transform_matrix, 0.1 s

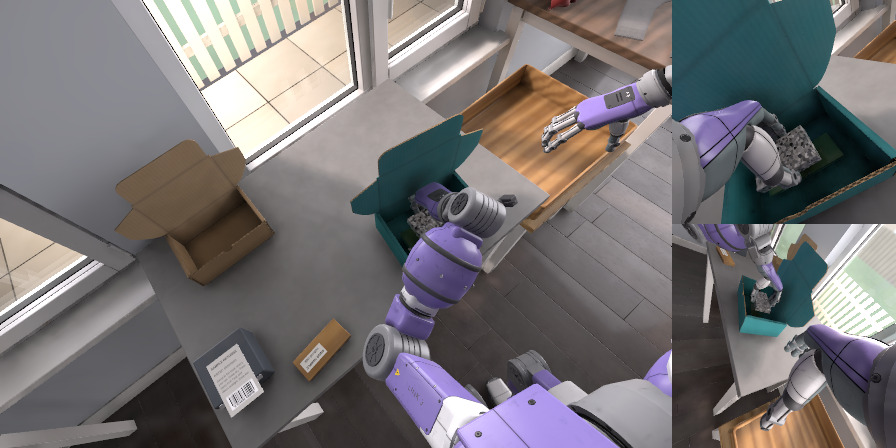R 451 -307 163, 0 0 -100, 56 83 0, 96, tips 15 -13 123, 21 105 124, 4 106 125, -13 107 121. L 502 -2 68, 0 0 -100, -100 -1 0, 50, tips 15 -10 124, 21 -75 126, 4 -76 126, -12 -76 122. Base. Camera 229 276 795, 45 -8 -89, -44 -89 -14
right matrix: -0.825 0.565 0.002 0.451 0.565 0.825 0.002 -0.307 -0.001 0.002 -1.000 0.163; gripper: 0.096; thumb: 0.015 -0.013 0.123; index: 0.021 0.105 0.124; middle: 0.004 0.106 0.125; ring: -0.013 0.107 0.121
left matrix: 0.010 -1.000 0.000 0.502 -1.000 -0.010 0.002 -0.002 -0.002 0.000 -1.000 0.068; gripper: 0.050; thumb: 0.015 -0.010 0.124; index: 0.021 -0.075 0.126; middle: 0.004 -0.076 0.126; ring: -0.012 -0.076 0.122
base: 0.000 0.000 0.000

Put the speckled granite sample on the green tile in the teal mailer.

right matrix: -0.825 0.565 0.002 0.451 0.565 0.825 0.002 -0.307 -0.001 0.003 -1.000 0.163; thumb: 0.015 -0.012 0.123; index: 0.021 0.106 0.124
left matrix: 0.010 -1.000 0.001 0.502 -1.000 -0.010 -0.001 -0.002 0.001 -0.001 -1.000 0.037; gripper: 0.036; thumb: 0.016 -0.035 0.120; index: 0.020 -0.060 0.123; middle: 0.004 -0.067 0.123; ring: -0.012 -0.073 0.122
